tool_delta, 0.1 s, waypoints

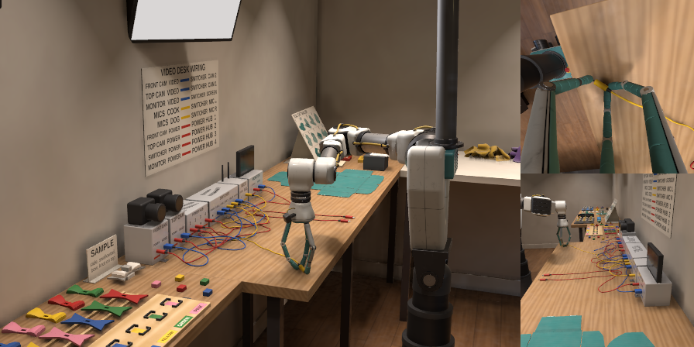R 122 703 1831, 1 100 -1, -47 1 88, 24, tips 0 -38 201, 8 4 200, -7 4 200. Base. Camera 717, 0 22 98, 100 0 0

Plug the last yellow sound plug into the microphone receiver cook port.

R500500500500500500492t500497498i493496498m504496498 B500500500
